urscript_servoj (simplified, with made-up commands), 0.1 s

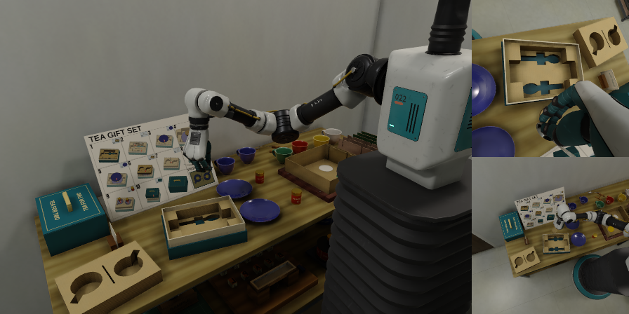R joints 22 46 102 57 -111 -31, 409 -440 178, -32 -30 -90, 64 63 -44, 0, tips 15 42 124, 24 53 125, 7 54 125, -10 43 56, -22 42 51. Torso joints 387. Base. Camera 708 484 673, -36 -83 -43, -91 41 -3
servoj([0.3916, 0.8017, 1.7816, 0.9946, -1.9298, -0.5429])
rq_move(255)
set_thumb([0.015, 0.042, 0.124])
set_index([0.024, 0.053, 0.125])
set_middle([0.007, 0.054, 0.125])
set_ring([-0.010, 0.043, 0.056])
set_little([-0.022, 0.042, 0.051])
set_torso([0.387])
set_base([0.000, 0.000, 0.0000])

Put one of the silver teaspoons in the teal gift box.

servoj([0.3873, 0.8084, 1.7853, 1.0011, -1.9253, -0.5398])
set_thumb([0.018, 0.058, 0.118])
set_index([0.021, 0.044, 0.122])
set_middle([0.006, 0.047, 0.121])
set_ring([-0.010, 0.042, 0.056])
set_little([-0.022, 0.041, 0.052])
set_base([0.007, 0.005, 0.0942])
